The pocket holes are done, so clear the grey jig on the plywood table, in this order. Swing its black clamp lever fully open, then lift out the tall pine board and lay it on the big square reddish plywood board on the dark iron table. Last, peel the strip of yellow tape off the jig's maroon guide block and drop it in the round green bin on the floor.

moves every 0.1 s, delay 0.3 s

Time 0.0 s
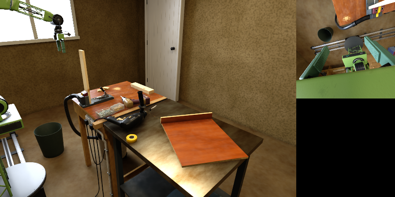C524 R316576664500600500565500424104e239483583

hold
R500499500
R500496500e500496500
R500492500e500492500
R500489500e500488500
R500486500e500485500
R500482500e500482500
R500479500e500480500
R500476500e500479500
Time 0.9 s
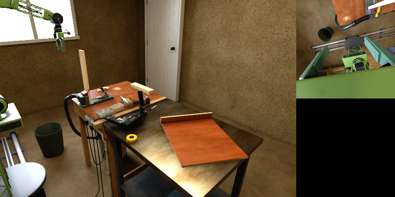C524 R316573664500600500565500424104e239480583

R500474500e499479499
R500477500e500479499
R500479500e500479500
R500480500e500479500
R500479500e500479500
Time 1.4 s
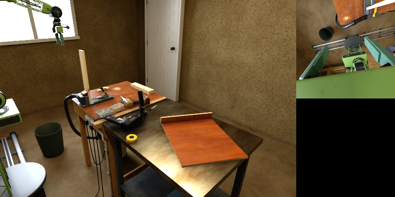C524 R316561664500600500565500424104e239469583

R500479500e500479500
R500480500e500479500
R500480500e500479500
R500478500e500479500
R500479500e500479500
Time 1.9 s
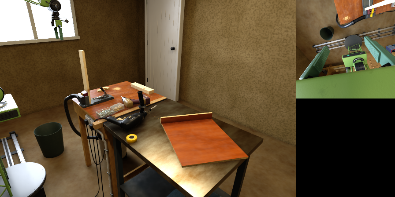C524 R316549664500600500565500424104e239457583

R500481500e500479500
R500480500e500479500
R500479500e500479500
R500478500e500479500
R500479500e500479500
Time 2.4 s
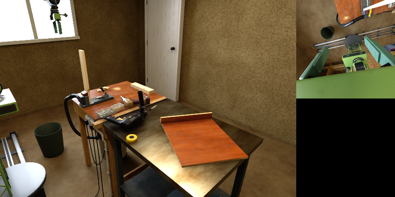C524 R316538664500600500565500424104e239446583

R500480500e500479500
R500479500e500479500
R500479500e500479500
R500479500e500479500
R500480500e500479500
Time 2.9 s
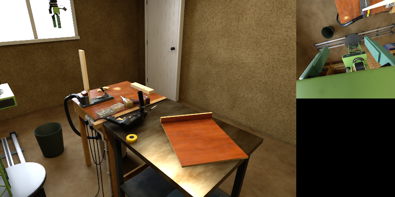C524 R316527664500600500565500424104e239435583

R500480500e500479500
R500479500e500479500
R500479500e500479500
R500478500e500479500
R500479500e500479500
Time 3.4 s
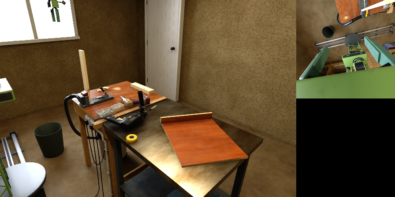C524 R316515664500600500565500424104e239423583

R500480500e500479500
R500479500e500479500
R500478500e500479500
R500479500e500479500
R500480500e500479500
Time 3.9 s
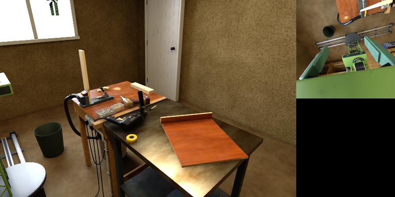C524 R316503664500600500565500424104e239409583

R500481500e500479500
R500484500e501479501
R500488500e501483501
R500492500e500489500
R500495500e500495500
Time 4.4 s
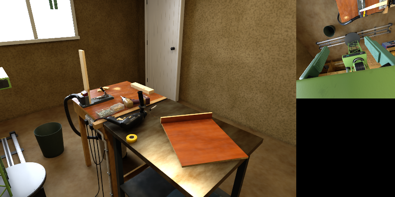C524 R316493664500600500565500424104e239400583

hold
hold
hold
R506507503499500500460
R514517506498500501460
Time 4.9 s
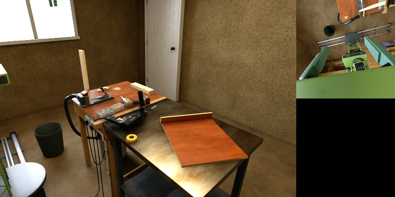C524 R316489664500600500565500424104e239395583

R523528510497500502460
R527535511497500502460
R529539511497500502500
R531541511496500503500
R533542511496501503500
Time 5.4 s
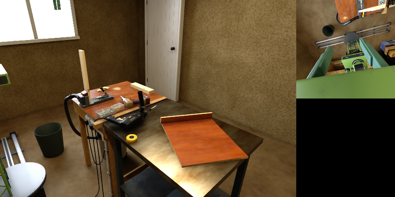C524 R323498667498600497565499424070e245397589

R532543510496501503500
R530542508497500502500
R531543507497500502500
R532543506496500503500
R531544505496500503500
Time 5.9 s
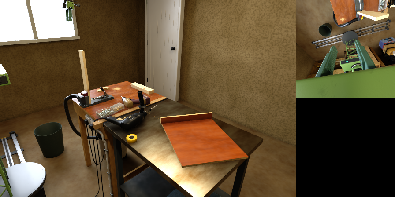C524 R339520672492599490564497423051e267405607

R530544504497500503500
R529544503497500503500
R530544502497500503500
R530545501496500503500
R529545499496500503500
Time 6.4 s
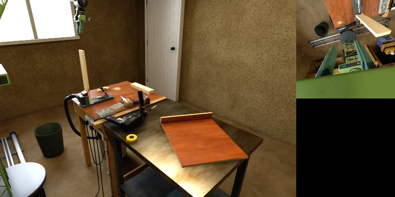C524 R358547675485597483564496424051e293421625

R528546498497500503500
R527546497497500504500
R526546495497500504500
R525547493497500504500
R523547492497500504500
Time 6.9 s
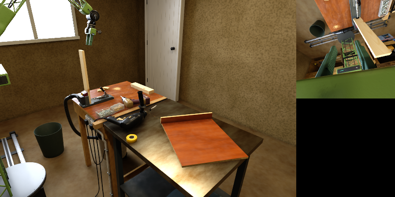C524 R373571675478595476565496424051e315440635

R523547491497500504500
R522548490497500504500
R521549488497500504500
R519548487497500504500
R517548485497500504500
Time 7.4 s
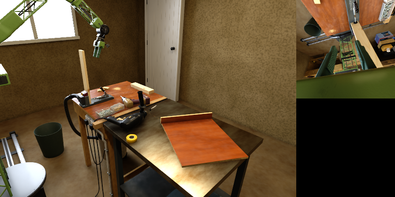C524 R386597670470591471565497424051e334461641

R516549485497500504500
R514549483497500504500
R512548482497500505500
R509545482498500505500
R507542483498500504500
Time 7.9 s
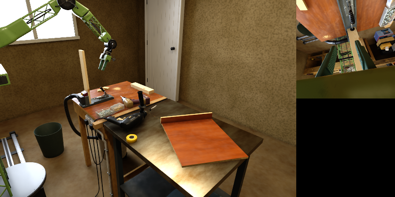C524 R395624662463586466565498424051e351485643

R505532486499500503500
R503522490499500502500
R501511495
hold
hold
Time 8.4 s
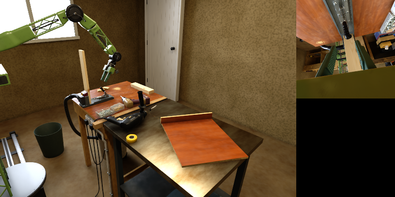C524 R399642654456582463565500424051e360501642

hold
hold
R497506497500500500491
R494513493
R491519491
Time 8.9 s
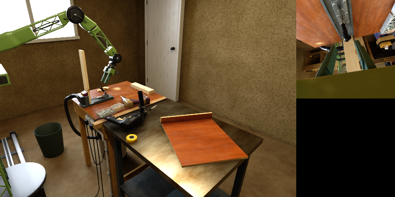C524 R399644654456582463565500424051e362504641

R490522490
R489523489
R490522489
R492517492
R493512494
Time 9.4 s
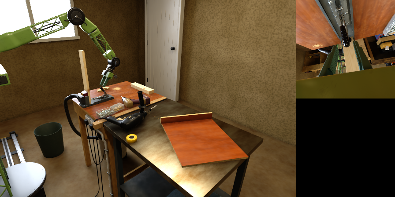C524 R395653649456582463565500424042e363507641

R496507497
hold
hold
R500500500500500500460
R500500500500501500460
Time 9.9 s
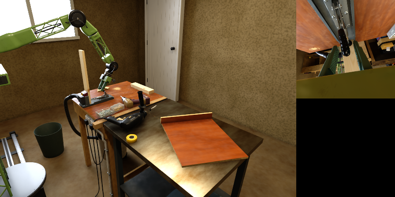C524 R391660646456582463565500424042e365510641

R500500500500501500460
R500500500500500500500
R500500500
hold
hold
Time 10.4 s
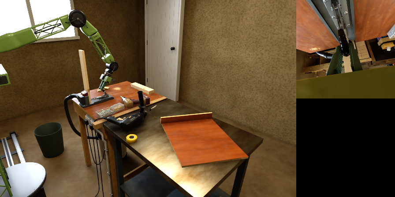C524 R391660646456582463564500423019e365510641

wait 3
R503497503
R507495506
R511493509
R515491513
R518493515
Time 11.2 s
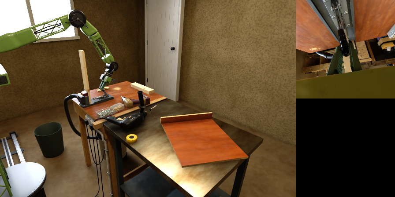C524 R391660646456582463564500423018e365510641

R518495516
R518500516
R520503518
R523507520
R523512520
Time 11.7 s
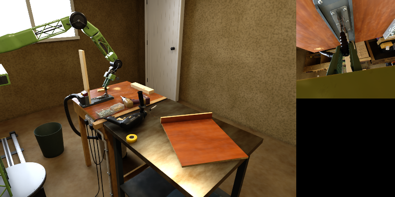C524 R400656653455581462564500423019e365513643

R521516519
R519518516
R513517512
R508514508
R505511505
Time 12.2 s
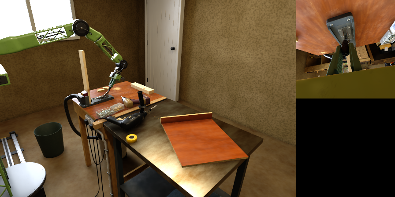C524 R412661663456581462564499424019e368530647

R504509504
hold
hold
R501505501501500499524
hold
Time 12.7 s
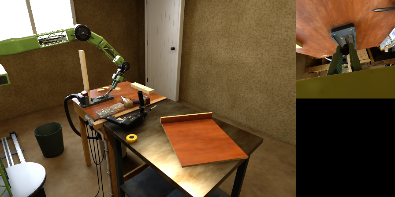C524 R415665666456581462564500424018e369536648

hold
hold
R500498500501500500518
R499491499
R496480496499500501540
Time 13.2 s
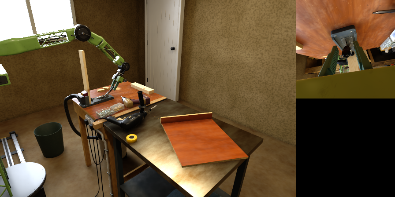C524 R415666666456582463564500424043e369536648

R489469491497500503540
R482464485495500506536
R475464479492500510500
R470467475490500512500
R468470475489500514500
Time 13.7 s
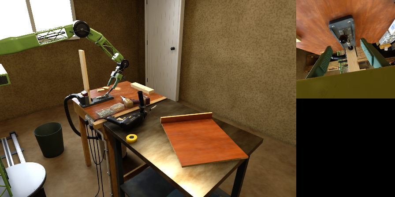C524 R411656663454580461564500424088e367529647

R468470475488500514500
R470471475488500514500
R473471477488500514500
R474471478488500515500
R475472479488500514500
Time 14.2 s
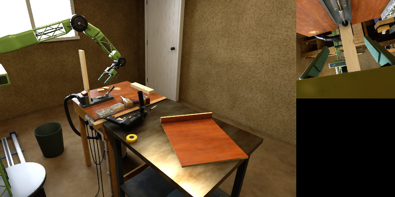C524 R394638649437557447565500424104e365517644

R479473482488500513500
R482475485490500512500
R487482489492500509500
R491488493494500506500
R496493496497500504500
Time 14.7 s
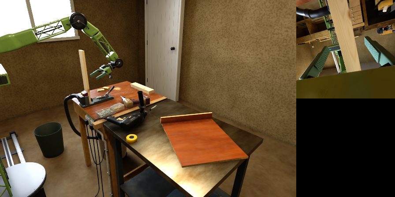C524 R381623639427529438565500424104e365514643

hold
R500500500
hold
hold
hold
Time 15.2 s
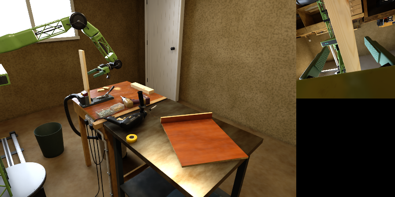C524 R379620637425521437565500424104e365514643

R493502493499500500488
R485504487
R480505483500500500500
R479506482
R482505485
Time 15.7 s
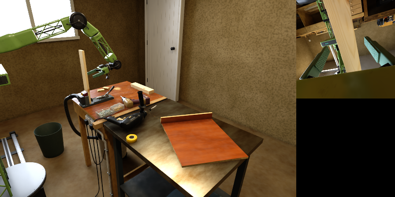C524 R377620635425520437565500424099e365514643

R488503489
R494502495
hold
hold
R500500500500500500460
